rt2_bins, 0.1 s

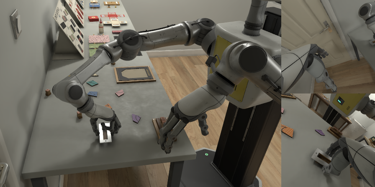R 652 -46 24, 0 0 -100, -97 25 0, 40, tips 14 22 134, 25 78 135, 7 78 135, -11 44 68. L 551 308 264, 0 0 -100, -100 0 0, 104, tips 9 10 133, 25 -112 135, 6 -113 135, -11 -113 131. Base. Camera 875 701 705, -37 -75 -54, -91 42 4

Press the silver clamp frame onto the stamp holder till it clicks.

0 126 129 138 128 128 128 193 128 128 128 128 128 128 128 128 128 128 128 128 128 128 128 128 128 128 0 128 128 128 128 128 128 128 128 128 128 128 128 128 128 128
